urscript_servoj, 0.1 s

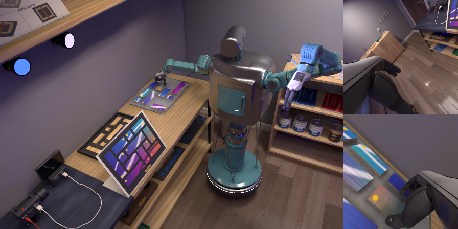R joints -41 19 78 111 35 -74 31, 40 -692 48, 0 0 -100, 13 -99 0, 40, tips 15 9 124, 15 84 125, 6 44 74. L joints 18 123 26 93 119 -85 16, 386 416 511, 0 0 -100, -100 0 0, 96, tips 15 12 123, 21 -106 124, 4 -106 125. Torso joints 313. Base. Camera 1445 651 1271, -58 -52 -63, -61 79 -9
servoj([-0.7219, 0.3241, 1.3618, 1.9374, 0.6034, -1.2924, 0.5441]) # right
rq_move(150) # right
set_thumb([0.015, 0.009, 0.124]) # right
set_index([0.015, 0.084, 0.125]) # right
set_middle([0.006, 0.044, 0.074]) # right
servoj([0.3130, 2.1501, 0.4534, 1.6235, 2.0817, -1.4782, 0.2874]) # left
rq_move(0) # left
set_thumb([0.015, 0.012, 0.123]) # left
set_index([0.021, -0.106, 0.124]) # left
set_middle([0.004, -0.106, 0.125]) # left
set_torso([0.313])
set_base([0.000, 0.000, 0.0000])

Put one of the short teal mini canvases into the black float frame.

servoj([-0.7149, 0.3227, 1.3514, 1.9253, 0.5944, -1.2795, 0.5417]) # right
set_base([0.000, 0.000, -0.0004])
